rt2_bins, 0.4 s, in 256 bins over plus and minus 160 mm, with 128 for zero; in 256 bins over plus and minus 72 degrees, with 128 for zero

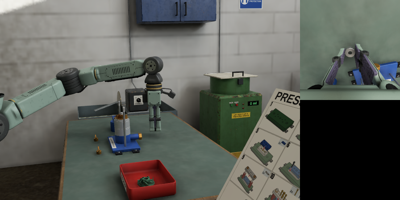R 836 58 43, 0 0 -100, -23 -97 0, 27. Base. Camera 582 -1113 370, 19 96 -18, 98 -20 -3

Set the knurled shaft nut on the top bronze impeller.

0 127 127 196 128 128 156 254 128 128 128
